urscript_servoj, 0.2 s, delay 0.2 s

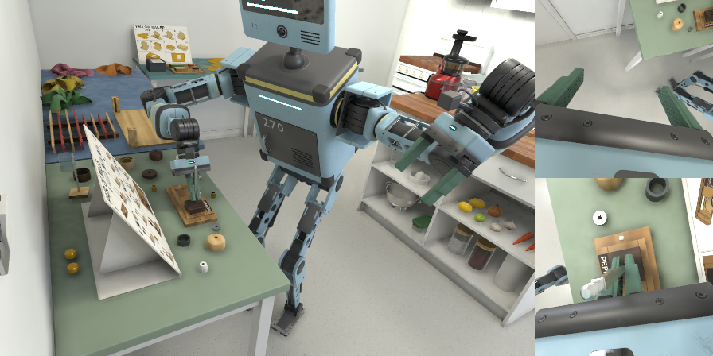R joints 94 40 -78 116 -111 66 8, 476 -66 67, 20 44 -87, 91 -41 0, 6. L joints 117 67 -40 69 96 -115 -40, 497 526 390, 33 -39 -86, -76 -65 0, 110. Torso joints 403. Base. Camera 1127 622 678, -73 -48 -49, -60 80 11
servoj([1.6377, 0.6974, -1.3598, 2.0193, -1.9354, 1.1499, 0.1353]) # right
rq_move(242) # right
servoj([2.0422, 1.1729, -0.7048, 1.2105, 1.6698, -2.0076, -0.7032]) # left
rq_move(0) # left
set_torso([0.403])
set_base([0.000, 0.000, 0.0000])

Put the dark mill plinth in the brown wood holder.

servoj([1.5921, 0.7394, -1.3612, 2.0848, -2.0593, 1.0765, 0.1542]) # right
rq_move(255) # right
servoj([2.0420, 1.1725, -0.7051, 1.2083, 1.6690, -2.0074, -0.7050]) # left
